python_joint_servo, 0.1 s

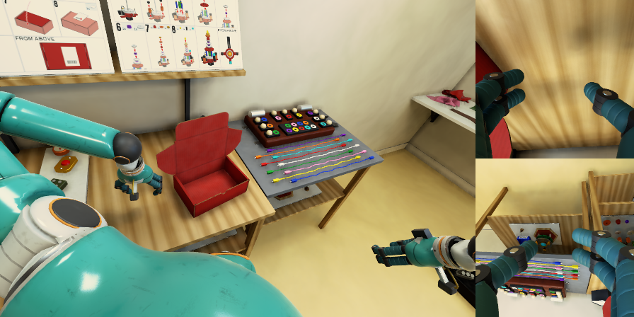R joints 53 109 -41 129 92 -48 -90, 437 -331 195, 41 21 -89, -68 72 -15, 36, tips 0 -27 145, 12 26 147, -12 26 146. L joints 61 107 -63 142 68 -65 6, 340 378 110, 23 14 -96, -56 83 -1, 62, tips 0 40 145, 12 -39 146, -12 -39 147. Torso joints 445. Base. Camera -3 1 701, 72 19 -66, 38 -91 15
right.servo_j([0.925, 1.902, -0.722, 2.251, 1.605, -0.833, -1.577])
right.gripper.move(0.036)
right.move_thumb(0.000, -0.027, 0.145)
right.move_index(0.012, 0.026, 0.147)
right.move_middle(-0.012, 0.026, 0.146)
left.servo_j([1.063, 1.873, -1.103, 2.473, 1.179, -1.131, 0.110])
left.gripper.move(0.062)
left.move_thumb(0.000, 0.040, 0.145)
left.move_index(0.012, -0.039, 0.146)
left.move_middle(-0.012, -0.039, 0.147)
torso.move(0.445)
base.move(0.000, 0.000, 0.000)

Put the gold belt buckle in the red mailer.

right.servo_j([0.924, 1.906, -0.722, 2.254, 1.605, -0.831, -1.576])
left.servo_j([1.006, 1.995, -1.141, 2.430, 1.201, -0.962, -0.049])
left.gripper.move(0.076)
left.move_thumb(0.000, 0.050, 0.145)
left.move_index(0.012, -0.049, 0.146)
left.move_middle(-0.012, -0.049, 0.147)
